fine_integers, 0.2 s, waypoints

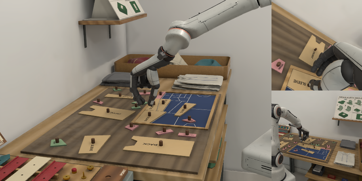R 552 253 80, 1 -2 -100, 98 18 1, 20, tips 21 46 177, 34 87 178, 9 87 177, -14 57 94, -31 55 85. Base. Camera -323 1276 503, 65 -71 -27, -75 -66 -3
55237,25338,8036,19991,24001,-106,1953,2100,4612,17686,3352,8708,17795,913,8682,17749,-1419,5740,9362,-3058,5507,8473,0,0,0

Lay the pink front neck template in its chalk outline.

53773,31323,7353,17798,25855,11,1944,2101,4622,17686,3354,8700,17796,912,8688,17746,-1428,5751,9312,-3024,5503,8480,-14,-24,1
